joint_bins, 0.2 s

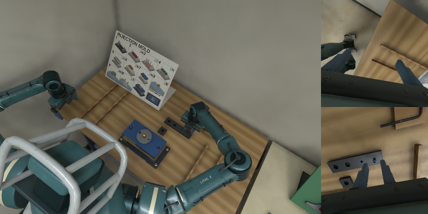R joints 106 53 -122 92 100 -71 57, 491 -324 62, 0 0 -100, -39 -92 0, 30. L joints 94 64 -84 115 95 -98 -48, 406 280 164, 1 0 -100, 99 -16 0, 110. Torso joints 402. Base. Camera -19 -206 1042, 53 5 -85, 21 -97 7

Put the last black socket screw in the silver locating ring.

121 127 127 127 124 135 129 69 128 128 128 128 128 128 128 255 128 128 128 128
